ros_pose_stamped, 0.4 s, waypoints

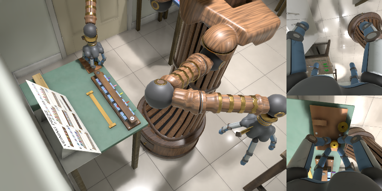R 490 -341 32, 0 0 -100, -83 56 0, 39, tips 0 -29 179, 29 0 179, 0 29 179, -29 0 179. L 148 626 345, 0 0 -100, 68 -74 0, 195, tips 0 110 179, 110 0 179, 0 -110 179, -110 0 179. Camera 831 803 1383, -31 -47 -83, -88 48 6
right_pose: {position: {x: 0.4900, y: -0.3408, z: 0.0320}, orientation: {x: -0.470, y: 0.883, z: 0.002, w: 0.001}}
right_gripper: {position: 0.0387}
right_thumb: {thumb_x: 0.0000, thumb_y: -0.0292, thumb_z: 0.1787}
right_index: {index_x: 0.0293, index_y: -0.0001, index_z: 0.1786}
right_middle: {middle_x: 0.0004, middle_y: 0.0291, middle_z: 0.1787}
right_ring: {ring_x: -0.0291, ring_y: 0.0000, ring_z: 0.1788}
left_pose: {position: {x: 0.1484, y: 0.6255, z: 0.3453}, orientation: {x: -0.931, y: -0.364, z: 0.000, w: 0.000}}
left_gripper: {position: 0.1954}
left_thumb: {thumb_x: 0.0000, thumb_y: 0.1098, thumb_z: 0.1788}
left_index: {index_x: 0.1098, index_y: 0.0000, index_z: 0.1788}
left_middle: {middle_x: 0.0000, middle_y: -0.1098, middle_z: 0.1788}
left_ring: {ring_x: -0.1098, ring_y: 0.0000, ring_z: 0.1788}

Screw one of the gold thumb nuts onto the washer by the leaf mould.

right_pose: {position: {x: 0.4892, y: -0.3412, z: 0.0256}, orientation: {x: -0.471, y: 0.882, z: 0.002, w: 0.000}}
right_gripper: {position: 0.0378}
right_index: {index_x: 0.0285, index_y: -0.0001, index_z: 0.1787}
right_middle: {middle_x: 0.0004, middle_y: 0.0277, middle_z: 0.1788}
right_ring: {ring_x: -0.0278, ring_y: 0.0000, ring_z: 0.1789}
left_pose: {position: {x: 0.1479, y: 0.6253, z: 0.3457}, orientation: {x: -0.933, y: -0.361, z: -0.002, w: 0.001}}
